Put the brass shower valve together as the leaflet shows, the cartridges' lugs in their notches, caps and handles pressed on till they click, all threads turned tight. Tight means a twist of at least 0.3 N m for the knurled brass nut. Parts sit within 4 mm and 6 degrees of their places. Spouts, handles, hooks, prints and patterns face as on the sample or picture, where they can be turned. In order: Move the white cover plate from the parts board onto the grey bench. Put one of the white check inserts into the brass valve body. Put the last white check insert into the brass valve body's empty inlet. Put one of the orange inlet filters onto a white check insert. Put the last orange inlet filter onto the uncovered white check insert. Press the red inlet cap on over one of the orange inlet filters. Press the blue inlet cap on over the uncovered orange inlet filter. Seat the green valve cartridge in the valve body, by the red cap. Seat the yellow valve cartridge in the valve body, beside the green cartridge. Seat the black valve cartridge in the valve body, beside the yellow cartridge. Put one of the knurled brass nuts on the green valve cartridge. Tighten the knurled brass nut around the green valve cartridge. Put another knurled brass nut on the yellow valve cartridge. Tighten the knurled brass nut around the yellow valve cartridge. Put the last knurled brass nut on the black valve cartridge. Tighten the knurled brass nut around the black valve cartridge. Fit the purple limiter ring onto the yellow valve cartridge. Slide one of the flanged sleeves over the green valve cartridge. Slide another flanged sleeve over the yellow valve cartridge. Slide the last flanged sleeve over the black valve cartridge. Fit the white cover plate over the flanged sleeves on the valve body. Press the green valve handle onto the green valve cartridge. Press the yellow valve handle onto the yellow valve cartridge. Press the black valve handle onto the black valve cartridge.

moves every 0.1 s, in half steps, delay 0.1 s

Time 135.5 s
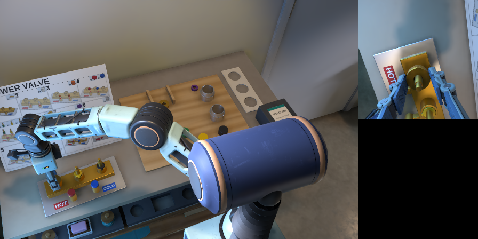C552 R410783395500600500471500596042e492687380

R503502501500610500500
R503502501500610500500
R503502501500610500500
R503502501500612500500
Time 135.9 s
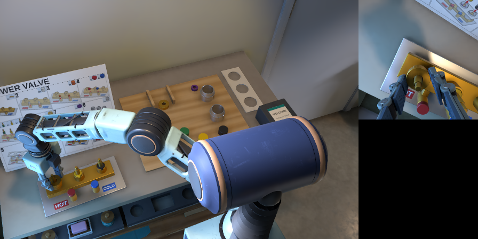C552 R410783395500600500550500587042e491686375

R503502501500610500500
R503502501500610500500
R503502501502610499500
R503502501502612499500
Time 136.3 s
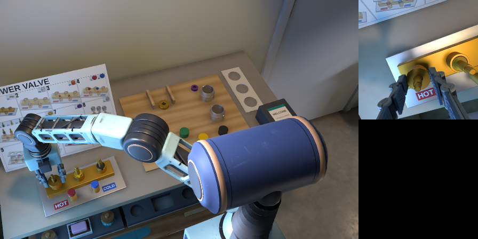C552 R410783395500600500597500523042e489686370

R503502503500612500500
R503502503502612499500
R503502503502610499500
R503502503502612499500
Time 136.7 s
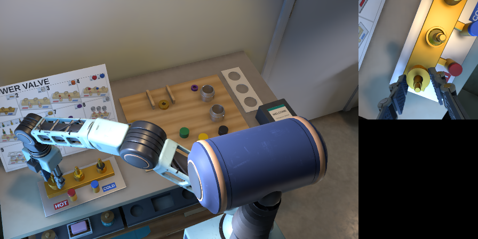C552 R410783395500600500583500444042e488686365

R503502503502602499510
R503500503502566499500
hold
R498500501
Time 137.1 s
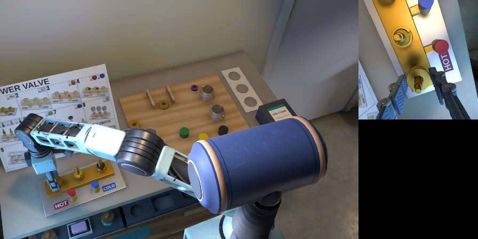C552 R410783395500600500529500404048e487687361

R497500499500492500500
R499500498500454500500
R500500500500412500500
R501500502500394500500
